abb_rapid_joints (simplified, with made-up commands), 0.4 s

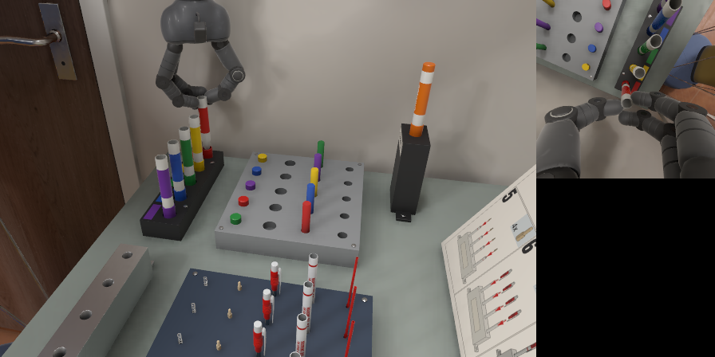R joints 118 6 -107 115 -67 20 13, 574 141 103, -1 -1 -100, -100 -9 1, 1, tips 0 -15 159, 15 16 161, -15 0 155. Torso joints 586. Camera 633 -598 418, 6 83 -55, 100 -8 -1
MoveAbsJ [117.5,6.5,-106.8,114.6,-67.1,19.7,13.0], v10, fine, tool0;
g_MoveTo 0.9;
Set_thumb [0.0,-15.1,159.0];
Set_index [15.2,16.2,161.3];
Set_middle [-15.2,0.5,155.0];
Set_torso [586.1];

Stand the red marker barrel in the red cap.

MoveAbsJ [117.4,6.0,-107.5,114.1,-66.7,20.1,12.8], v20, fine, tool0;
g_MoveTo 0.0;
Set_thumb [0.0,-5.1,153.0];
Set_index [15.2,-1.8,151.4];
Set_middle [-15.2,0.2,154.9];
Set_torso [584.1];
